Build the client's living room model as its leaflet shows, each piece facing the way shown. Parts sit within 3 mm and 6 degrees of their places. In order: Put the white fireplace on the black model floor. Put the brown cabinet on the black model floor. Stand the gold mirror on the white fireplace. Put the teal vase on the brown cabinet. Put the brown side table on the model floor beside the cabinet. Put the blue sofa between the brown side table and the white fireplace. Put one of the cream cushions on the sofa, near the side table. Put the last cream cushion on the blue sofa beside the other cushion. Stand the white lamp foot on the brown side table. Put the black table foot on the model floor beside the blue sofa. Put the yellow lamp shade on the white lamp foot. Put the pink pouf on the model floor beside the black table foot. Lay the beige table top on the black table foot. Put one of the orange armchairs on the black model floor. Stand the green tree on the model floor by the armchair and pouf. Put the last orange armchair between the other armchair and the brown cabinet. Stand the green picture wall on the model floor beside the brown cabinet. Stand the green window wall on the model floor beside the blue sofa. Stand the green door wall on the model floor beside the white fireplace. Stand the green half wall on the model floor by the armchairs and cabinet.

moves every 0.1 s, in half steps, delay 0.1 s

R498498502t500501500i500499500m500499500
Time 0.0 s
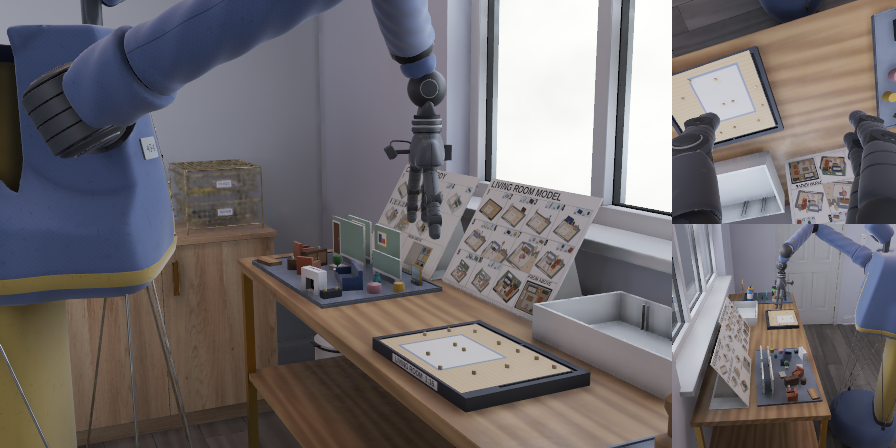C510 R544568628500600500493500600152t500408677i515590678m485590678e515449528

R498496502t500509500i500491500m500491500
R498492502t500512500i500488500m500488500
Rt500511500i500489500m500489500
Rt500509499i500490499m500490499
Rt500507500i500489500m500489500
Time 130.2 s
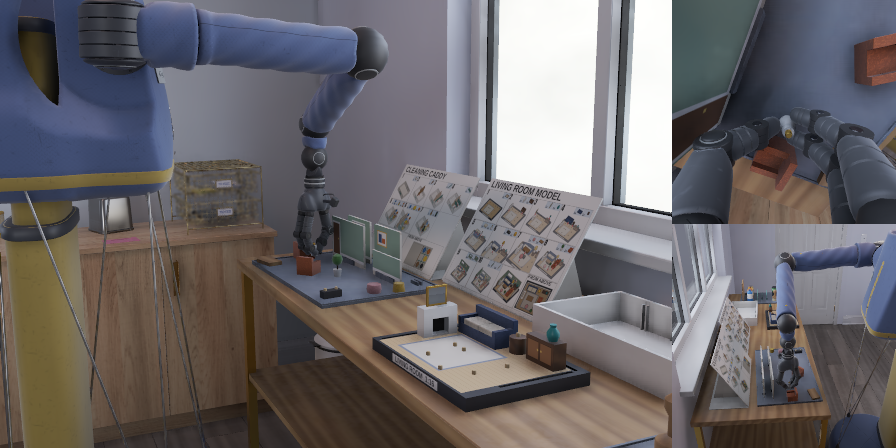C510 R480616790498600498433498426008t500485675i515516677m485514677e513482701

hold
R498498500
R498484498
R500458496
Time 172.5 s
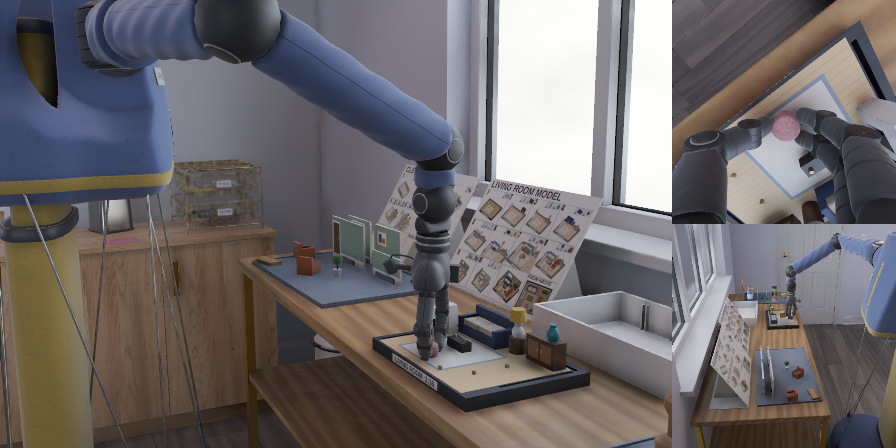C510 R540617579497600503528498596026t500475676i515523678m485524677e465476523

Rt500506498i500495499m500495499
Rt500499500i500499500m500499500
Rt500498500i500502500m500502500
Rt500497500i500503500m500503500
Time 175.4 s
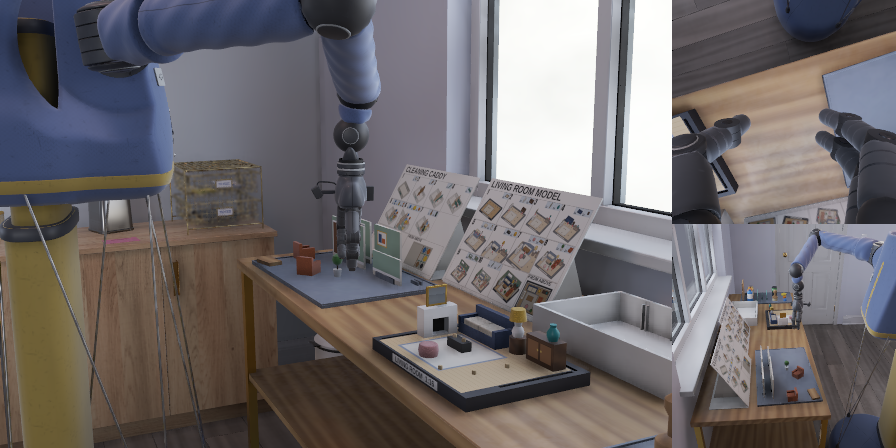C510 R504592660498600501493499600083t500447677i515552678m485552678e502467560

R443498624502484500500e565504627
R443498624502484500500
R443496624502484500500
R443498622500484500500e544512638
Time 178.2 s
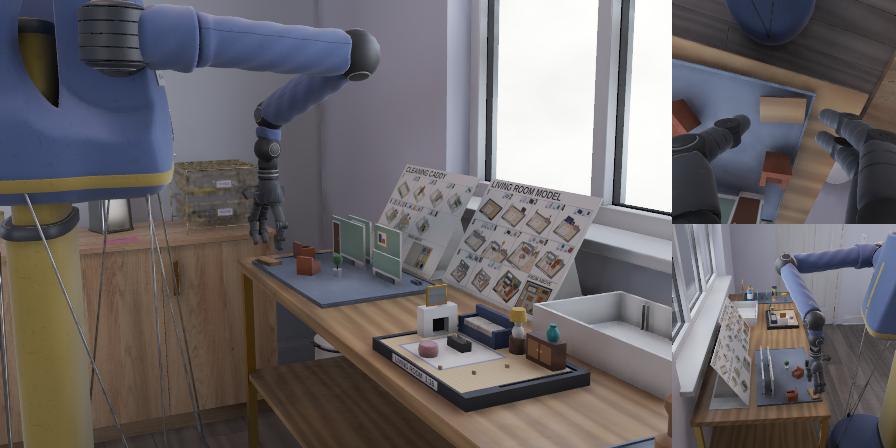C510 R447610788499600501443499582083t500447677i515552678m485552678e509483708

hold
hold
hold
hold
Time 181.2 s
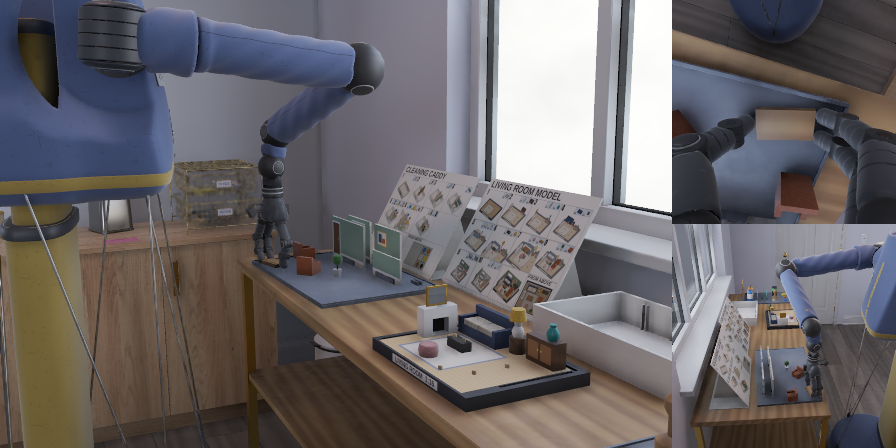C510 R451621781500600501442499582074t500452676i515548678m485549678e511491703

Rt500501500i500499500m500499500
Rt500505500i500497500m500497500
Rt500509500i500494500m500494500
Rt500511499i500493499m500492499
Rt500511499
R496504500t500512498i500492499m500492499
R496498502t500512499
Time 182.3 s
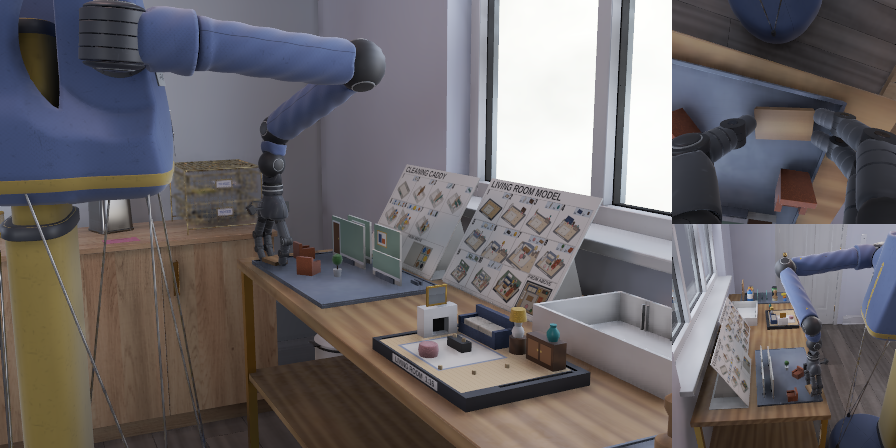C510 R451618781499600502442498582069t500454677i515545678m485546678e511488703

hold
hold
R498498502
hold
hold
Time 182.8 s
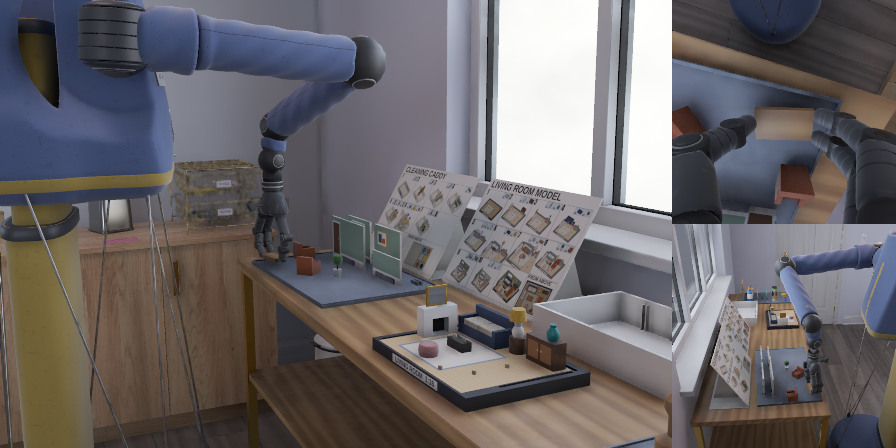C510 R451616781499600502442498582069t500454677i515545678m485546678e512487702

R498472500
R498440500
R500408496
R504390490500496500500
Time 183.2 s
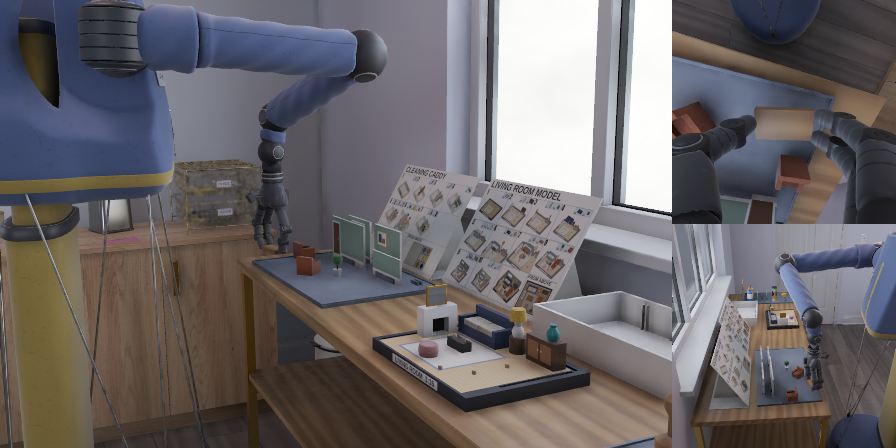C510 R451608781499600502442498582069t500454677i515545678m485546678e512483701

R520394463498484500500e524414451
R535414431498470500500e531418423
R550450404498460500500e536442399
R559480390498452502500e537464383
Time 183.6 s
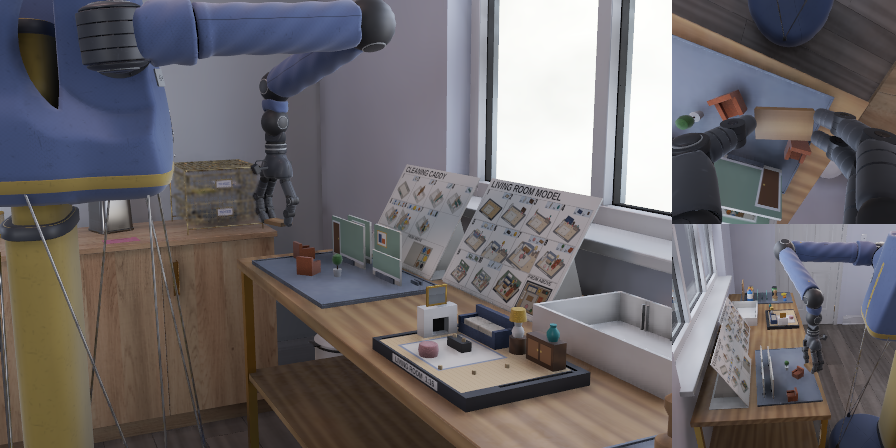C510 R457588771500600502431498572069t500454677i515545678m485546678e517466692

R561496385498450502500e533474377
R561500385498450500500e530476371
R561498385498450500500e522476371
R559498386498450500500e514480372
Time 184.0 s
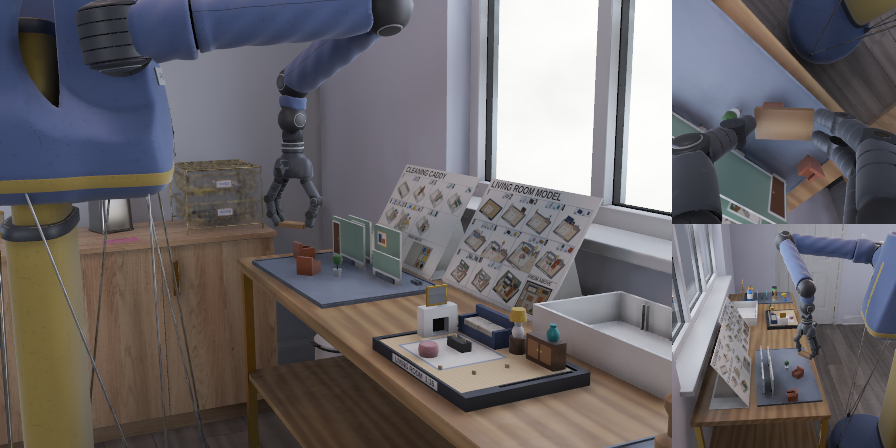C510 R470588746499600502409498542069t500454677i515545678m485546678e524459666

R559496388498452500500e508478372
R559498388498452500500e502480368
R561498387498450498500e496482366
R561498387498450498500e488484367
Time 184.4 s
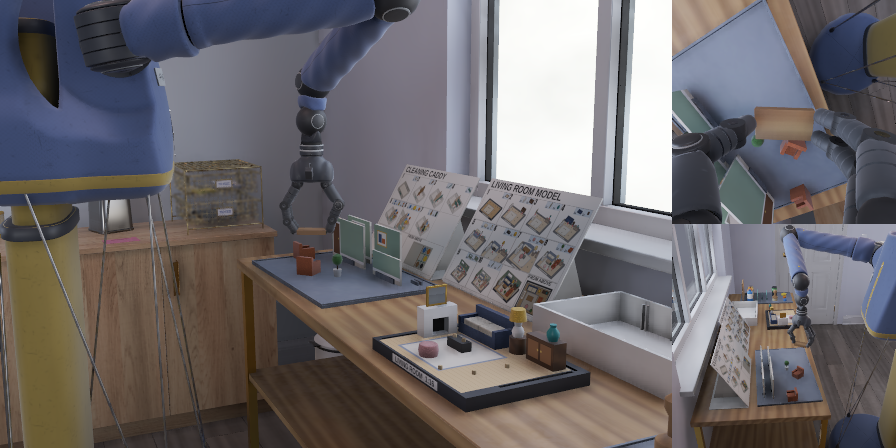C510 R483587722499600501400499506069t500454677i515545678m485546678e525454638

R561498389498450500500e482484365
R559500386498450500500e474488367
R559496388500450498500e466486366
R559498388500450498500e460490366
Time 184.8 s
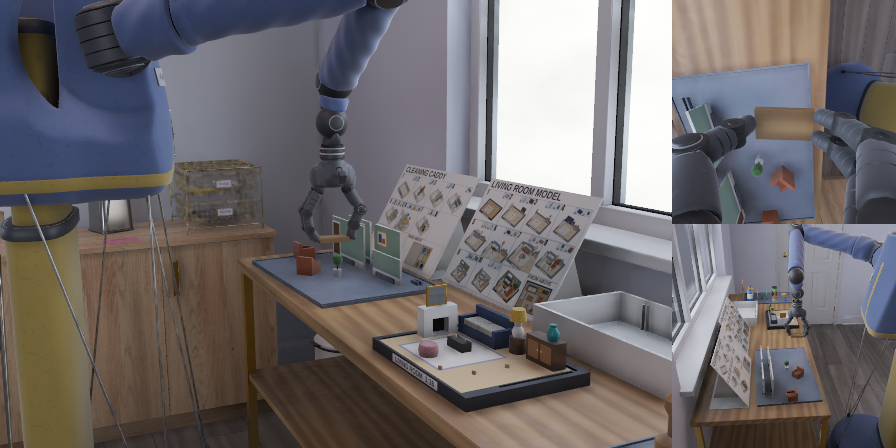C510 R497587697499600500405499469069t500454677i515545678m485546678e521450609

R561496389498452498500e455492372
R561498389498452500500e451494380
R559498388498450500500e447496386
R559496388500450498500e441496389
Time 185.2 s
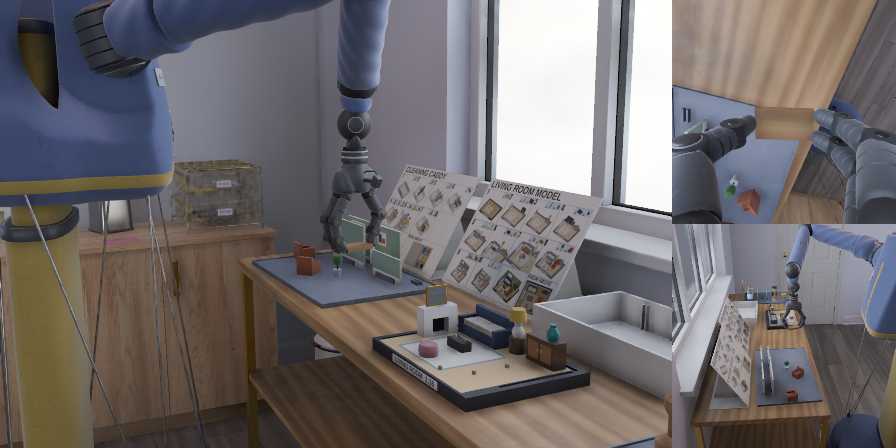C510 R510587672499600500422500437069t500454677i515545678m485546678e512448582

R559498386500450498500e438498395
R559496388498450498500e440500405
R559496390498450498500e442506415
R559498392500452498500e436534409
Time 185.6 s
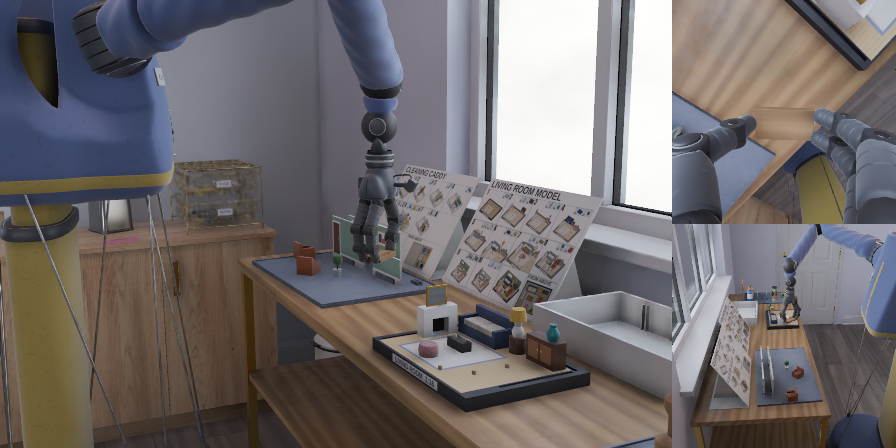C510 R523587648500600501451501413069t500454677i515545678m485546678e499447560

R559498392500452500500e436562409
R559498388498452500500e438558417
R561496389498450498500e443546433
R561496389500450498500
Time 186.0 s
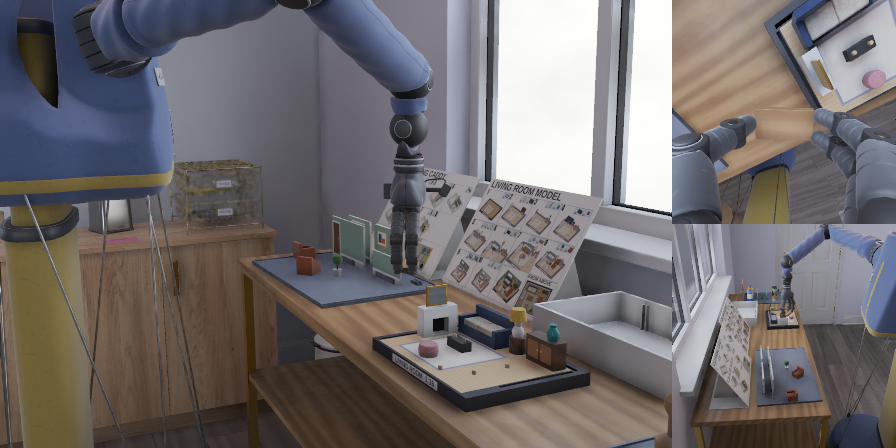C510 R536587623500600501485501401069t500454677i515545678m485546678e485456541

R557496394500454498500
R552496404498458498500
R541498422498464498500
R533500441498472498500e490500492
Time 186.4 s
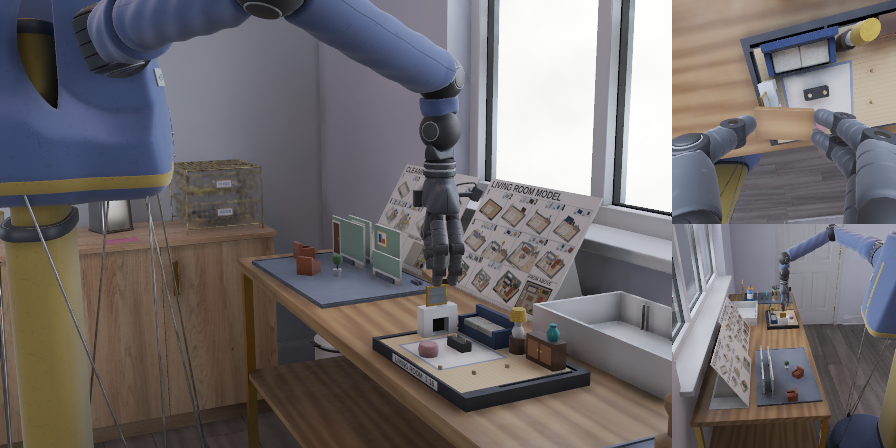C510 R548587601500600502518502402069t500454677i515545678m485546678e475460532

R526508451498478498500e496502496
R524516457498480498500e500502500
R518530465500484500500
R513540475500488500500
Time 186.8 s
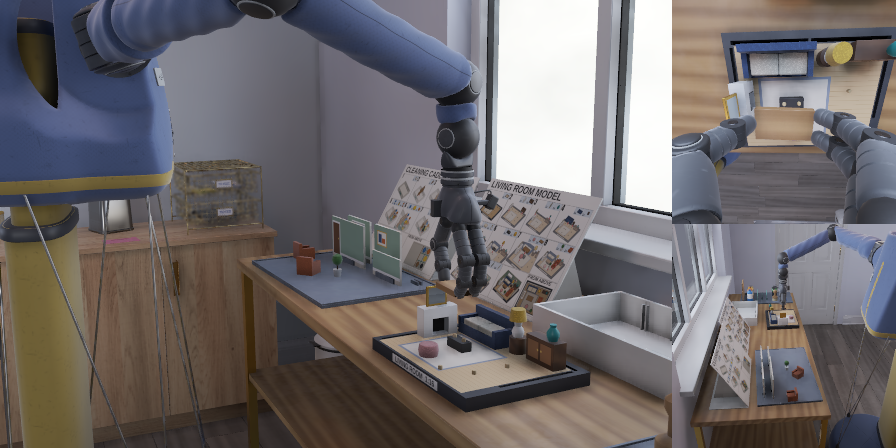C510 R554591590500600502534502406069t500454677i515545678m485546678e474460530

R507548486
R500554496498498498500
R496552500
R496546502
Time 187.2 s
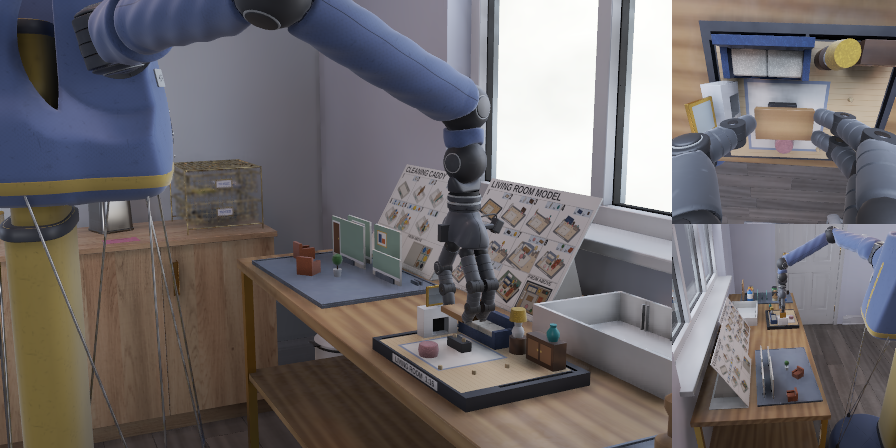C510 R556602587499600501538501408069t500454677i515545678m485546678e476464532

R498526502
hold
hold
hold
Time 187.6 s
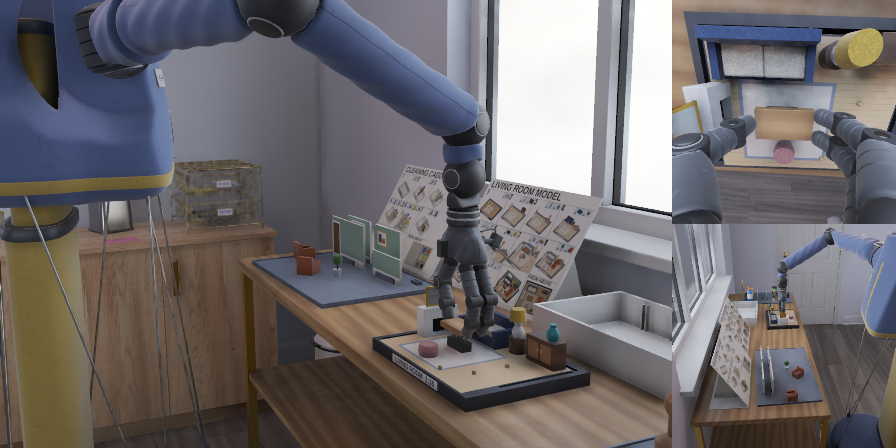C510 R556607587500600501538501407069t500454677i515545678m485546678e478467533

hold
hold
R498496504
hold
hold
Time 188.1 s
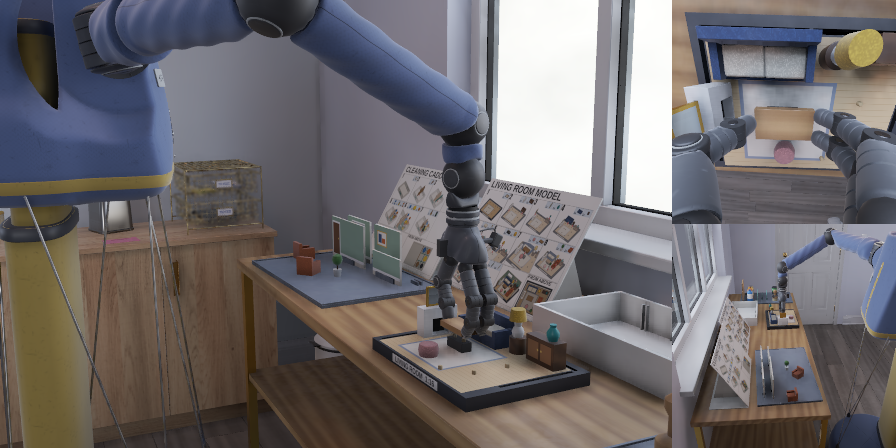C510 R556607588500600501538501407069t500454677i515545678m485546678e477467533

hold
R494502506500500498500
R492506508
R494508506
R496508504
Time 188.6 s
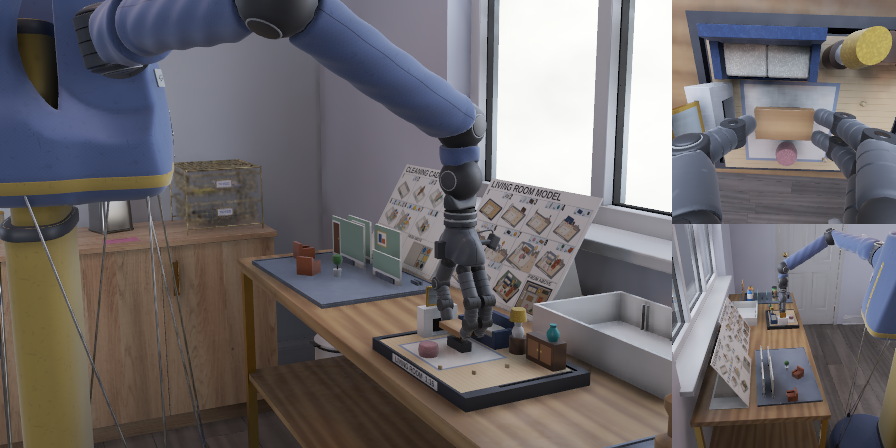C510 R555609588501600501538501407069t500454677i515545678m485546678e477467533

R496510502
R498508500
R498508500
R498508502
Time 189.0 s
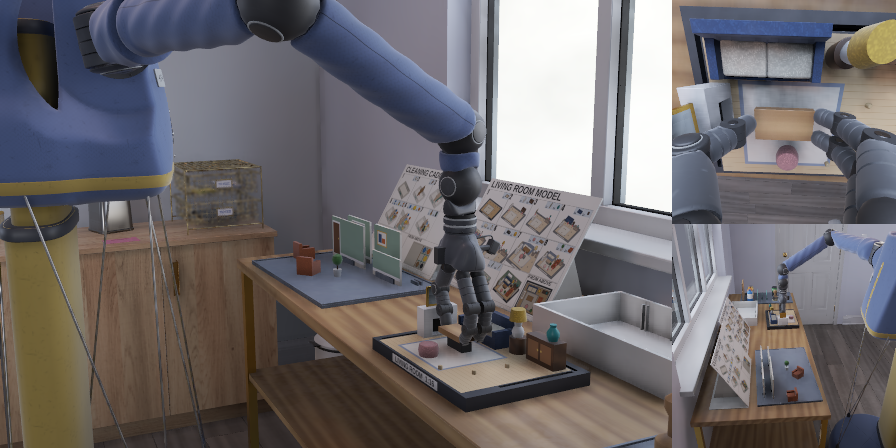C510 R555611588501600501538501408069t500454677i515545678m485546678e478469533

hold
R498506500
hold
hold
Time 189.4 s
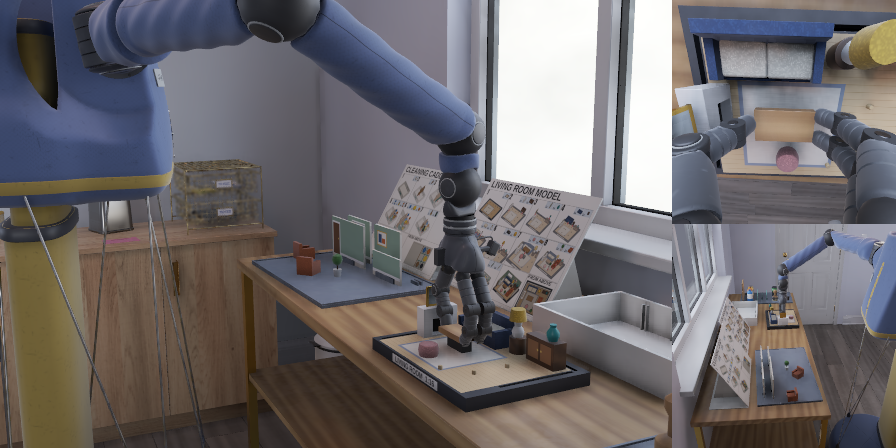C510 R555612589501600501538501408069t500454677i515545678m485546678e478469534

hold
hold
R496496500500500498500
R496492500502500496500
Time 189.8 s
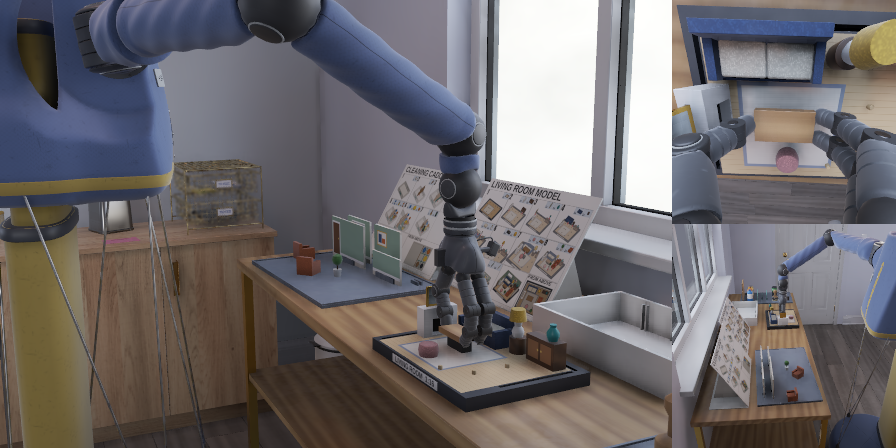C510 R555612589501600501538501408069t500454677i515545678m485546678e478469534

R496494500
R496500502502498496500
R498506504
R496510502e506500504
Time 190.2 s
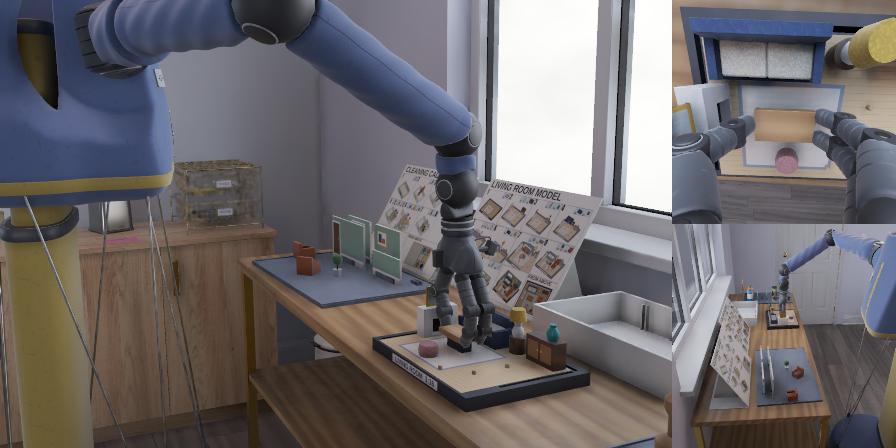C510 R555612588504600503539501408069t500454677i515546678m485546678e476469532

R496508502e508502506
hold
hold
hold
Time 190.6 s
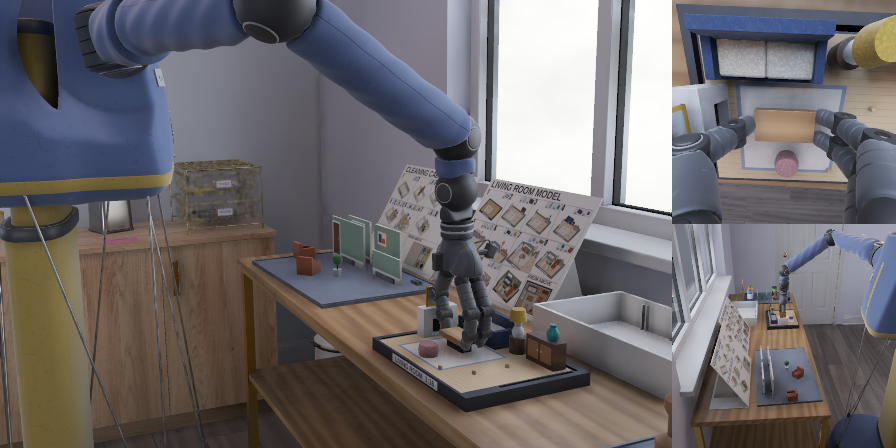C510 R555613588504600502539501408069t500454677i515546678m485546678e477469532

Rt500508499i500494500m500494500
Rt500503500i500498500m500498500
Rt500499500i500501500m500501500
Rt500498500i500502500m500502500
Rt500497500i500503500m500503500
Rt500496500i500504500m500504500
Ri500503500
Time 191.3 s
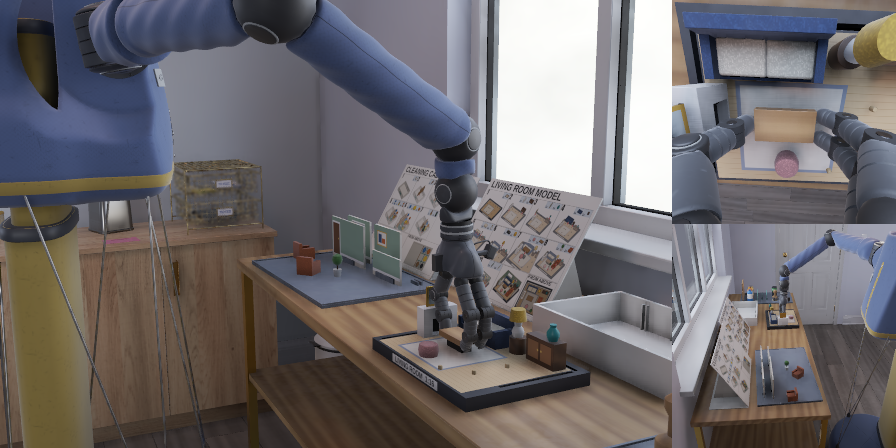C510 R555614588504600503539501408074t500452677i515548678m485549678e477469532

Rt500497500i500501500m500501500
R498492502
R498472502
R498446502
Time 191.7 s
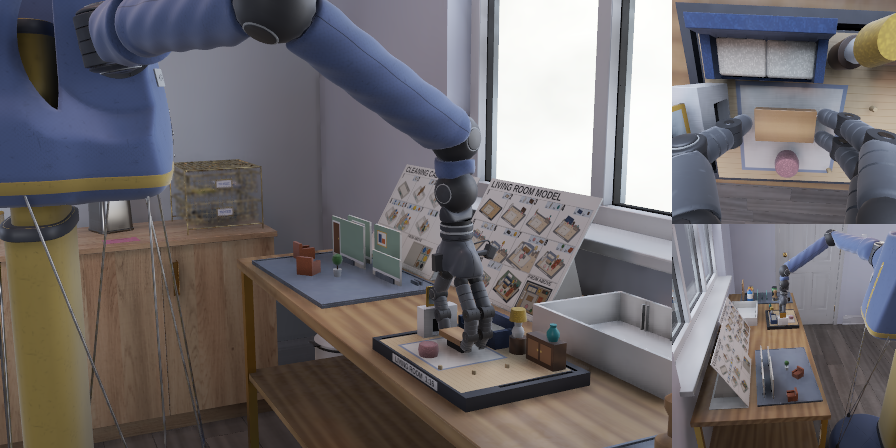C510 R555613588504600503539501408080t500449677i515550678m485551678e477469532

R498414502
R494394508500504500500t500504500i500496500m500496500
R484396541500516502500t500511500i500489500m500488500e494468498
R471414575498530502500t500503500i500498500m500497500e513470513
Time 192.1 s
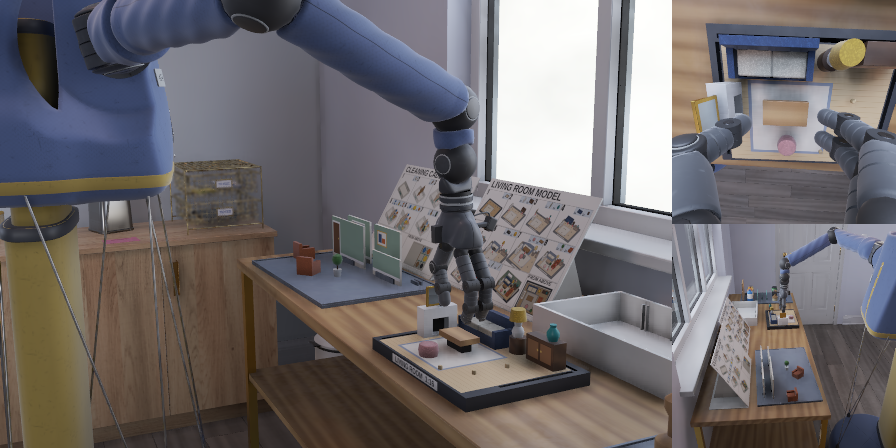C510 R554598589504600503538501408079t500449677i515550678m485551678e471465528

R459450604498542502500t500502500i500498500m500498500e533476529
R453482620498548502500t500501500i500499500m500499500
R451496626498550502500t500506499i500495500m500495500
R451496626500550502500t500503500i500497500m500497500
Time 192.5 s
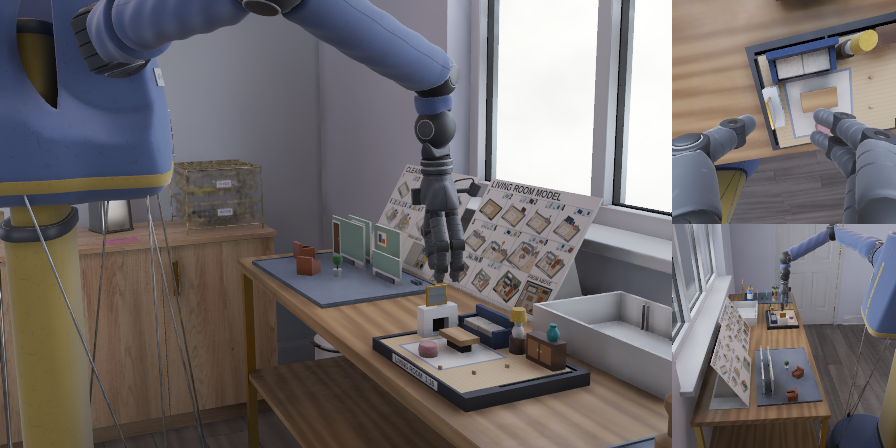C510 R547586609505600501511501401068t500454677i515545678m485545678e477459533

R447498626502550502500i500499500m500499500e561498561
R447498624500552502500t500505500i500496500m500496500e565494569
R449496626500552502500t500502500i500499500m500499500e567500575
R449498626500550502500t500506499i500495499m500496499e567506581
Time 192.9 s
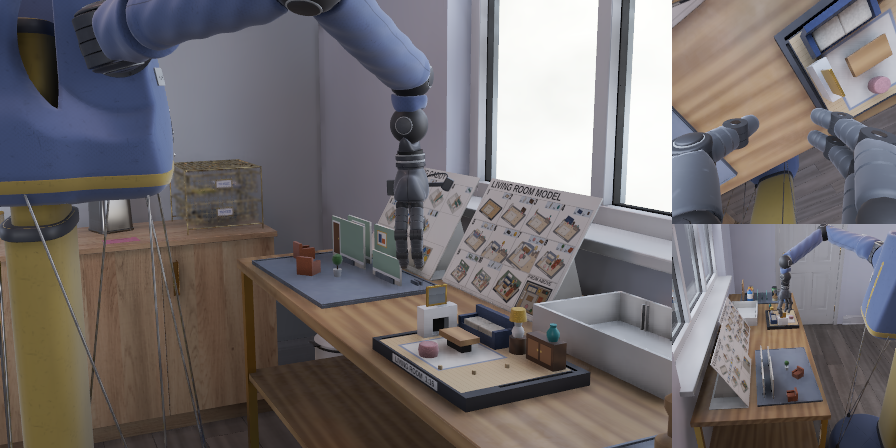C510 R537586635504600499473500404061t500458677i515542678m485542678e491458547

R451498626502550500500t500499500i500499500m500499500e564506589
R451500624502552500500e562508595
R451496624502552502500e558510595
R449494624500550502500e558510603
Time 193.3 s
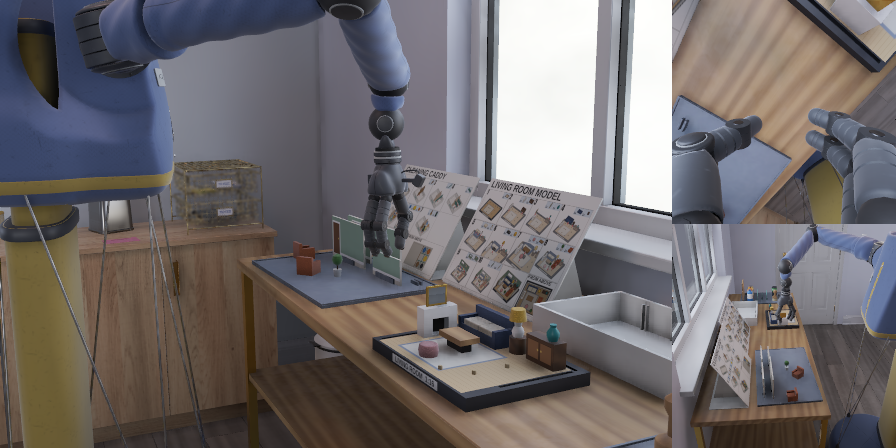C510 R526586662503600498439500421056t500461676i515539678m485539678e505459567

R447498624500550502500e553514606
R451498624502550500500e547514612
R451498626502552500500e541518612
R451496624502552500500e535518616
